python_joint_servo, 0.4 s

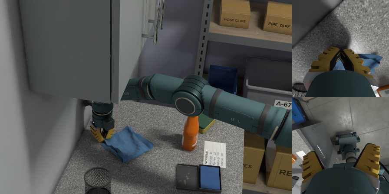R joints -43 37 -9 104 -14 52 44, 459 75 248, 0 0 -100, 0 -100 0, 87. L joints 80 62 5 35 -9 64 -24, 196 849 17, 0 0 -100, 79 -62 1, 0. Torso joints 185. Camera -905 384 1058, 78 22 -59, 31 -95 5
right.servo_j([-0.745, 0.638, -0.164, 1.812, -0.240, 0.914, 0.771])
right.gripper.move(0.087)
left.servo_j([1.397, 1.078, 0.092, 0.610, -0.162, 1.117, -0.414])
left.gripper.move(0.000)
torso.move(0.185)

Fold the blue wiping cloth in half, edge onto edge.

left.servo_j([1.406, 1.014, 0.085, 0.700, -0.152, 1.090, -0.370])
